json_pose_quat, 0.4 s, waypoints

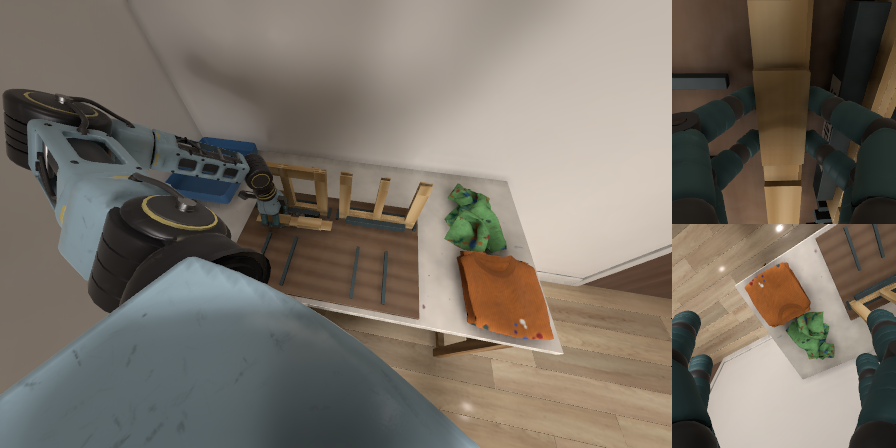R 412 -157 615, 0 0 -100, 0 100 0, 112, tips 19 -66 131, 19 66 131, -19 66 131, -19 -66 131. L 310 475 49, 8 2 -100, 85 51 7, 27, tips 19 20 130, 19 -23 131, -19 -23 131, -19 21 130. Base. Head 41 56. Camera 107 49 660, 42 36 -83, 65 -76 0
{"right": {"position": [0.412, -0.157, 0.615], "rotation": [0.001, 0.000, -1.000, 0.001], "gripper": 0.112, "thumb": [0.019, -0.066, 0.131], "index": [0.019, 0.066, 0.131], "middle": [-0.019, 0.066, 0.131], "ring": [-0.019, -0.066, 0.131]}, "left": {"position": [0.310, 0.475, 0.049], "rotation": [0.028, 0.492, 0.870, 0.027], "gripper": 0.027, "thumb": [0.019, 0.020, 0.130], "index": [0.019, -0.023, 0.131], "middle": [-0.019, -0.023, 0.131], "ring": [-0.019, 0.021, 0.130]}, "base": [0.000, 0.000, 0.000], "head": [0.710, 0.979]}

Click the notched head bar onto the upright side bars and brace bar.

{"right": {"position": [0.412, -0.157, 0.616], "rotation": [0.001, 0.000, -1.000, 0.000]}, "left": {"position": [0.331, 0.401, 0.111], "rotation": [0.220, 0.387, 0.895, -0.019], "gripper": 0.012, "thumb": [0.019, -0.010, 0.115], "index": [0.019, 0.021, 0.102], "middle": [-0.019, 0.021, 0.102], "ring": [-0.019, -0.021, 0.103]}, "head": [0.707, 0.978]}
